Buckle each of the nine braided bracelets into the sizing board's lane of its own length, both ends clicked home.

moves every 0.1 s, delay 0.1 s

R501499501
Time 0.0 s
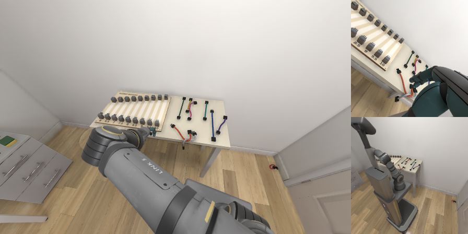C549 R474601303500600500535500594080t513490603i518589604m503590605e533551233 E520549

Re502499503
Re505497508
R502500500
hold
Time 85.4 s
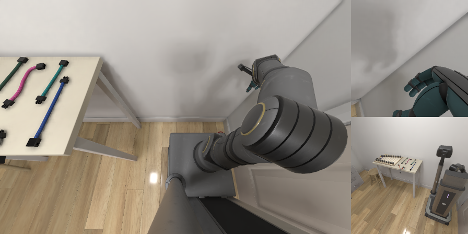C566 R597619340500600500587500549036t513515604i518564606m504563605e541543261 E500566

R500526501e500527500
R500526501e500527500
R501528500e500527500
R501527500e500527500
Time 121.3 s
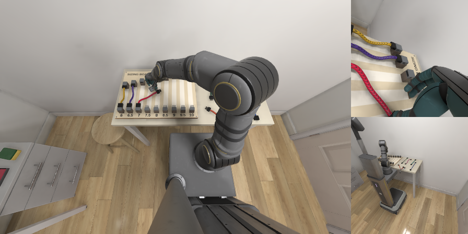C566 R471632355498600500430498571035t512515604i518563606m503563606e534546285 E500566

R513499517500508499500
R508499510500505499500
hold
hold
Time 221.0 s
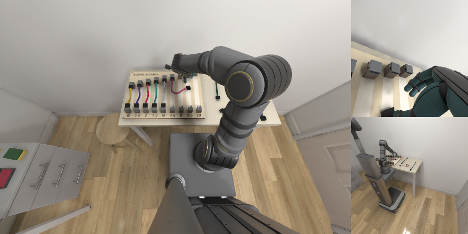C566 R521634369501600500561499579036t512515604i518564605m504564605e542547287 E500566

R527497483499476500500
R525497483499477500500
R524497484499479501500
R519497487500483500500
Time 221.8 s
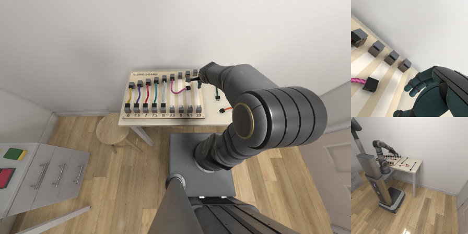C566 R537632359500600501517500599036t512515604i518564605m504564605e538543267 E500566

hold
hold
R499502501500499500500
R496504503500496500500
R491508505500492500500
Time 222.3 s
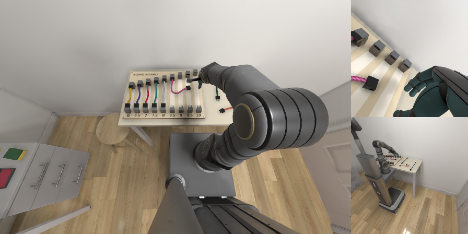C566 R537632359500600500515500599036t512515604i518564605m504564605e539543267 E500566

R486512507500488500500
R482517509499485500500
R479519511500482500500
R477520512500480500500
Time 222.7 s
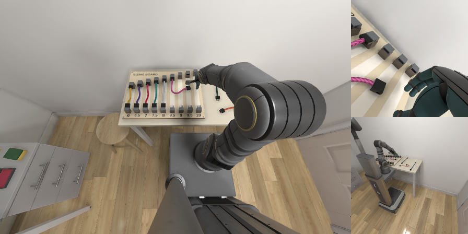C566 R533636361500600500503500600036t512515604i518564605m504564605e540543271 E500566

R477521512500480500500
R479522511500483500500
R483523509500486501500
R489520505500491501500
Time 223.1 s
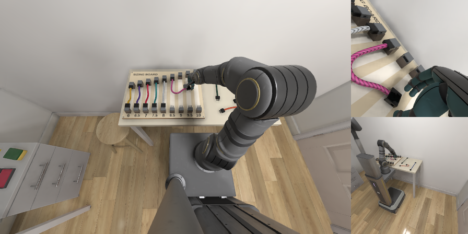C566 R525643364500600500481500598036t512515604i518564605m504564605e544545281 E500566

R495516503500495500500
R498509501500498500500
hold
hold
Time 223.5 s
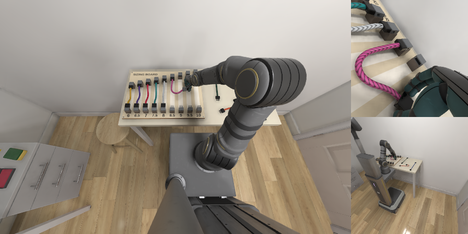C566 R522649366500600500473500596036t512515604i518564605m504564605e546547288 E500566

Rt500503500i500497500m500498500
Rt500505500i500495500m500495500
hold
Rt500504500i500495500m500495500
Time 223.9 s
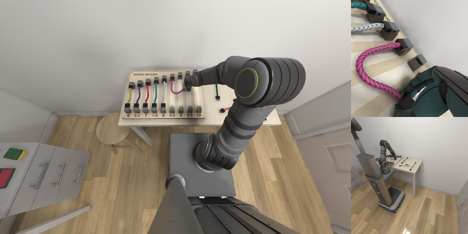C566 R522649366500600500473500596032t512517604i518562605m504562605e546547288 E500566

Rt500503500i500495500m500495500
Rt500503500i500495500
Rt500499500i500495500m499500500
Rt500503499i500497499m500499499
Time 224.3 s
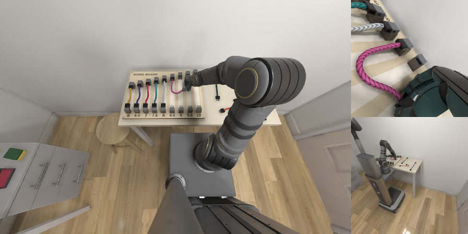C566 R522649366500600500473500596024t513520604i518557606m504557605e546547288 E500566

Rt501511498i499494498m500497499
Rt502519495i499490497m500494498
Rt502519494i499489496
Rt502519494i500488496m500493498
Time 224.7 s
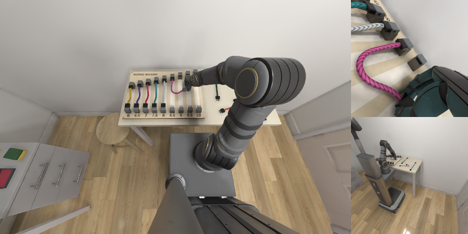C566 R522649366500600500473500596021t513522604i518555605m503556605e546547288 E500566

hold
hold
R499495502500502500500
R498490503500504500500
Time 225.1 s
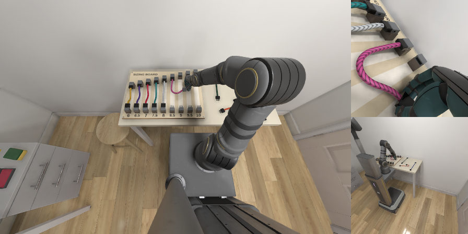C566 R522649366500600500473500596021t513522604i518555605m503556605e546547288 E500566

R495485505500509500500
R493483506500513500500
R490483506500518500500
R489485506500520500500
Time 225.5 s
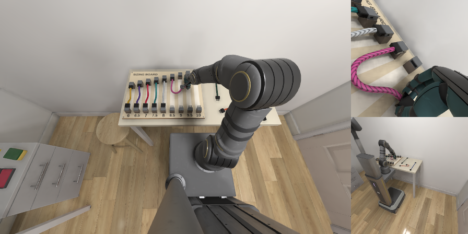C566 R520645367500600499481501598021t513522604i518555605m503556605e541546285 E500566

R489487505500522500500
R489489504501523500500e483501495
R489491502501524499500
R489493500501524500500
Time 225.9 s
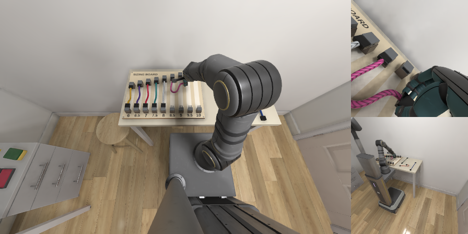C566 R517641369499600499505501600021t513522604i518555605m503556605e533546282 E500566

R488495497500524500500
R489496494500524500500
R489498491500524500500
R489499487500524500500
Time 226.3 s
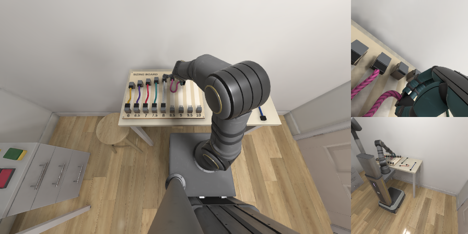C566 R513639368500600500533500594021t513522604i518555605m503556605e529546282 E500566

R490501484500524500500
R490502481500524500500
R490502480500524500500
R491503479500524500500
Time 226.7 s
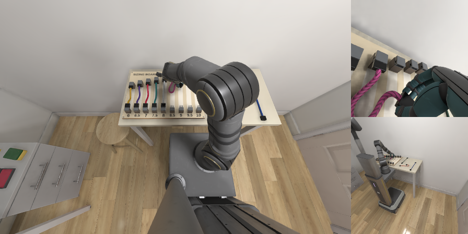C566 R509639363500600500558500581021t513522604i518555605m503556605e525547282 E500566

R491503479500524500500
R491503478500524500500
R491503477500524500500
R491503477500524500500
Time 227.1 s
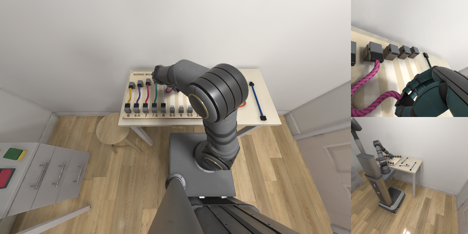C566 R506640356500600501579500561021t513522604i518555605m503556605e521549282 E500566

R491503476499523500500
R491503476499523500500
R491503476499523500500
R492503476500524500500
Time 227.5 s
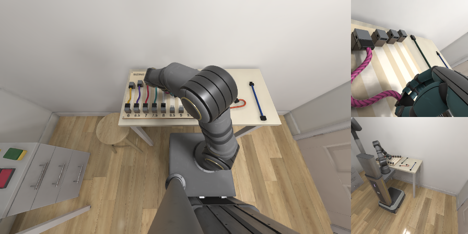C566 R502641347500600500593500537021t513522604i518555605m503556605e518550283 E500566

R492503478500522500500
R493503480500520500500
R495502484499515500500
R497501489499511500500
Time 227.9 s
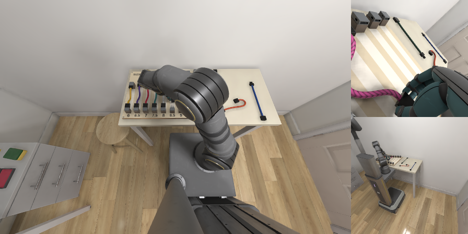C566 R499642340500600501599500512021t513522604i518555605m503556605e514552283 E500566

R499500494
hold
R501500500500501500500
hold
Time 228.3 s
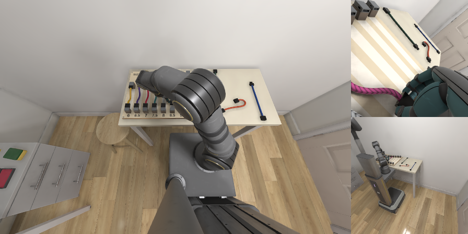C566 R498643336500600500600500502021t513522604i518555605m503556605e514552283 E500566

hold
R501500497
R502500493t502524492i498484495m501490496
R501500489t502525491i498483494
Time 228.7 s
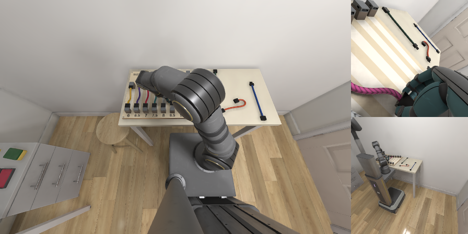C566 R498643336500600500600500501020t513522604i518555605m503556605e513552283 E500566

R501499488
R500499488499499501500
R500499488499498501500
R499500488499496500500
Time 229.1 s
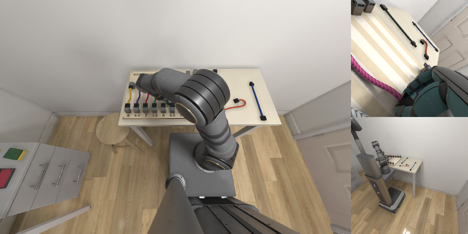C566 R498643332500600500600500502020t513522604i516555605m504555605e515551281 E500566

R498500487500496500500
R497500486500496500500
R497500486500496500500
Rt496524491
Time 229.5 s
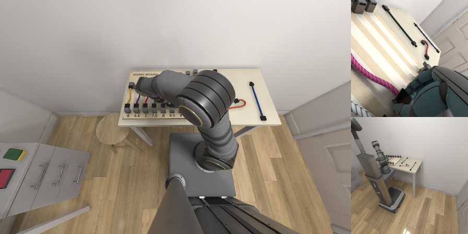C566 R498643329500600500600500506020t517523604i516556605m504556605e516550279 E500566

R498500491
R498500494
hold
Rt495522491i500480493m500489496
hold
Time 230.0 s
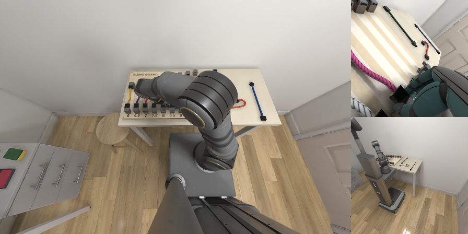C566 R498643328500600500600500508019t517524604i516557605m504556605e517549278 E500566

R499500497
R500500500t494522491
R501500503
R502500504
hold
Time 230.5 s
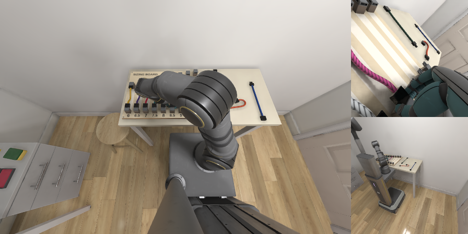C566 R498643329500600500600500508020t514524604i516557605m504556605e517549279 E500566

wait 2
Rt497518494i501486496m500493497
Rt499506498i501495499m500498499
Rt500499500i500501500m500501500
Rt500499500i499501500m500501500
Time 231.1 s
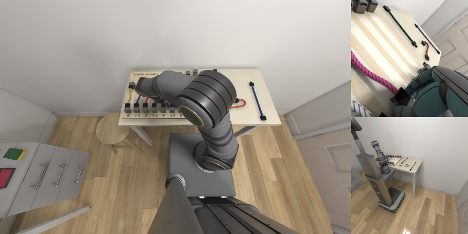C566 R498643329500600500600500508021t514522604i516556606m504556605e517550280 E500566

Rt500499500i499502500m500502500
R501500501t500498500i500502500m500502500
Rt500497500i500503500m500503500
hold
R501499501t499497500i501502500m500503500
R503495501t499497500i501503499m500505500
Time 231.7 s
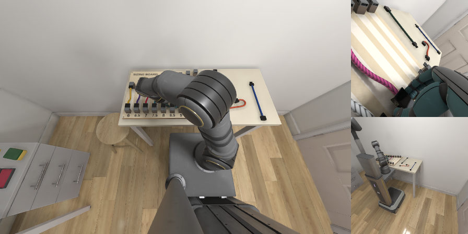C566 R498643329500600500600500508029t514518604i515561606m504559605e517549279 E500566

R506489502500501500500t499497500i502503499m500506500
R517483507500503500500i501502500
R529481513500505500500m500501500
R543484520500507501500
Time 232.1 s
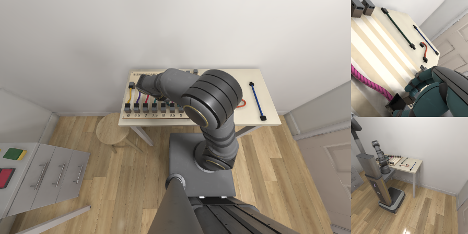C566 R501639331500600500600500506036t513515604i517563605m504565605e519549279 E500566

R553489523500508500500
R559495524500507500500
R561499522500506500500
R562503520500505500500
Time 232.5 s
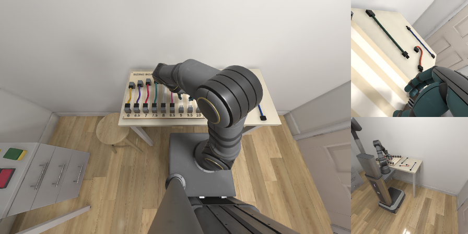C566 R518635338500600500600500498036t513515604i517563605m504564605e525546279 E500566

R562505517500504500500
R563506515
R563505512500502500500
R564505511
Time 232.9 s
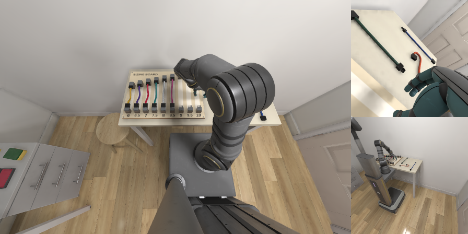C566 R540637344499600500600501493036t513515604i517563605m504564605e530546280 E500566

R562504510
R556504508
R548504506501499499500
R535503505
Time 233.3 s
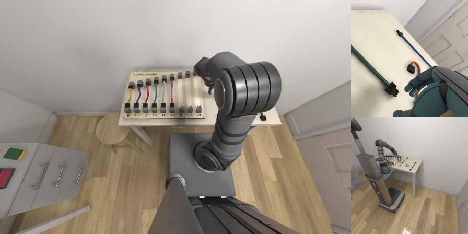C566 R560639347499600499600501492036t513515604i517563605m504564605e533546282 E500566

R524502503
hold
R506500501500500500500
hold
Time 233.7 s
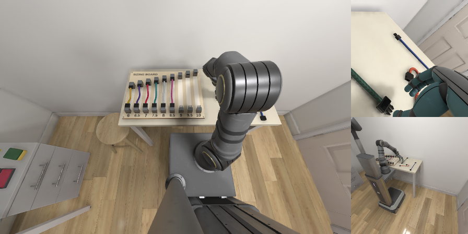C566 R568639347500600500600500493036t513515604i517563605m504564605e534546284 E500566

hold
hold
R500506502
R499513505
R499524508
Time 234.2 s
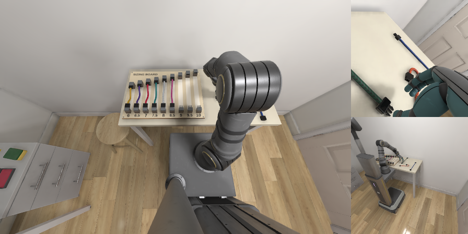C566 R568640348500600500600500493036t513515604i517563605m504564605e534546284 E500566

R499531509
R500530507
R501523504
R501513502
